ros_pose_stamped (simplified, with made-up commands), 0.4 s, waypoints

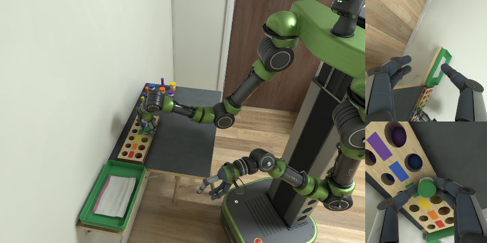R 617 -396 52, 0 0 -100, -58 81 0, 29, tips 0 -24 145, 12 23 147, -12 22 147. L 499 110 162, 71 0 -71, 71 0 71, 60, tips 0 39 145, 12 -38 146, -12 -38 147. Base. Camera 764 595 1045, -24 -69 -69, -95 33 0
right_pose: {position: {x: 0.6168, y: -0.3959, z: 0.0524}, orientation: {x: -0.307, y: 0.952, z: -0.002, w: 0.002}}
right_gripper: {position: 0.0292}
right_thumb: {thumb_x: 0.0000, thumb_y: -0.0237, thumb_z: 0.1454}
right_index: {index_x: 0.0115, index_y: 0.0232, index_z: 0.1467}
right_middle: {middle_x: -0.0115, middle_y: 0.0220, middle_z: 0.1470}
left_pose: {position: {x: 0.4993, y: 0.1098, z: 0.1619}, orientation: {x: 0.652, y: 0.654, z: 0.272, w: 0.270}}
left_gripper: {position: 0.0598}
left_thumb: {thumb_x: 0.0000, thumb_y: 0.0392, thumb_z: 0.1454}
left_index: {index_x: 0.0115, index_y: -0.0376, index_z: 0.1464}
left_middle: {middle_x: -0.0115, middle_y: -0.0379, middle_z: 0.1467}
base: {forward: 0.0000, left: 0.0000, turn_left: 0.000}

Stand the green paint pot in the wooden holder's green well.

right_pose: {position: {x: 0.6167, y: -0.3961, z: 0.0513}, orientation: {x: -0.307, y: 0.952, z: -0.002, w: 0.002}}
right_gripper: {position: 0.0496}
right_thumb: {thumb_x: 0.0000, thumb_y: -0.0342, thumb_z: 0.1452}
right_index: {index_x: 0.0115, index_y: 0.0320, index_z: 0.1464}
right_middle: {middle_x: -0.0115, middle_y: 0.0333, middle_z: 0.1467}
left_pose: {position: {x: 0.4996, y: 0.1096, z: 0.1616}, orientation: {x: 0.652, y: 0.654, z: 0.272, w: 0.270}}
left_gripper: {position: 0.0599}
left_thumb: {thumb_x: 0.0000, thumb_y: 0.0394, thumb_z: 0.1454}
left_index: {index_x: 0.0115, index_y: -0.0380, index_z: 0.1464}
left_middle: {middle_x: -0.0115, middle_y: -0.0382, middle_z: 0.1467}
base: {forward: -0.0001, left: -0.0005, turn_left: 0.000}
